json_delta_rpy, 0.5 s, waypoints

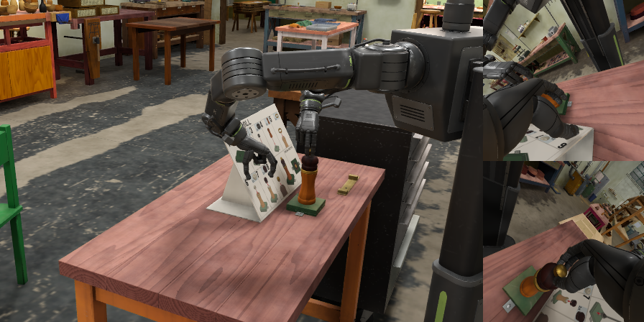R 397 107 185, 0 -1 -100, -69 73 0, 17, tips 12 25 104, 20 56 105, 5 55 105, -8 34 51, -18 33 46. L 384 301 151, -10 -8 -99, 38 92 -11, 50, tips 12 -8 105, 20 -70 105, 5 -71 105, -8 -34 56, -18 -33 51. Base. Camera -707 1139 690, 77 -54 -34, -57 -82 4

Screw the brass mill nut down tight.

{"right": {"position": {"x": -1.8, "y": -1.3, "z": -0.1}, "rotation": {"roll": 0.1, "pitch": -0.3, "yaw": -60.3}, "grip": 0.03, "thumb": {"thumb_x": 1.9, "thumb_y": 12.6, "thumb_z": -3.4}, "index": {"index_x": -1.2, "index_y": -6.1, "index_z": -1.3}, "middle": {"middle_x": -0.2, "middle_y": -6.4, "middle_z": -2.2}, "ring": {"ring_x": 0.0, "ring_y": 0.0, "ring_z": -2.0}, "little": {"little_x": -0.1, "little_y": 0.5, "little_z": -2.1}}, "left": {"position": {"x": -0.3, "y": -0.7, "z": 0.3}, "rotation": {"roll": 0.1, "pitch": 0.0, "yaw": 0.0}, "thumb": {"thumb_x": 0.2, "thumb_y": 0.4, "thumb_z": 0.0}, "index": {"index_x": 0.0, "index_y": 0.6, "index_z": 0.1}, "middle": {"middle_x": 0.0, "middle_y": -0.1, "middle_z": -0.1}, "ring": {"ring_x": -0.1, "ring_y": 0.2, "ring_z": -0.4}, "little": {"little_x": 0.2, "little_y": 0.0, "little_z": 0.1}}}
